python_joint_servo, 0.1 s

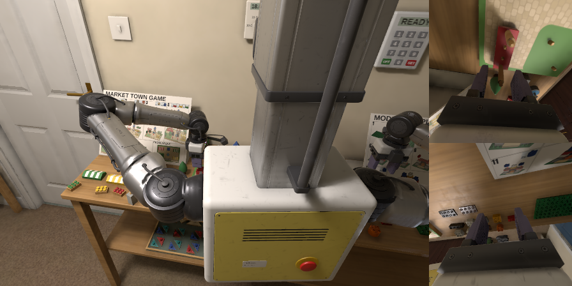R joints 98 103 -85 134 98 -101 42, 273 -468 148, 0 0 -100, -19 -98 0, 51. L joints 109 46 -113 129 -86 75 158, 398 180 83, 0 0 -100, -98 20 0, 45. Torso joints 423. Base. Camera -351 141 676, 83 -3 -56, -2 -100 1
right.servo_j([1.718, 1.803, -1.481, 2.334, 1.709, -1.762, 0.736])
right.gripper.move(0.051)
left.servo_j([1.898, 0.805, -1.972, 2.249, -1.493, 1.307, 2.760])
left.gripper.move(0.045)
torso.move(0.423)
base.move(0.000, 0.000, 0.000)

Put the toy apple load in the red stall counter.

right.servo_j([1.720, 1.802, -1.478, 2.333, 1.711, -1.766, 0.736])
left.servo_j([1.951, 0.975, -2.012, 2.244, -1.481, 1.346, 2.545])
torso.move(0.421)
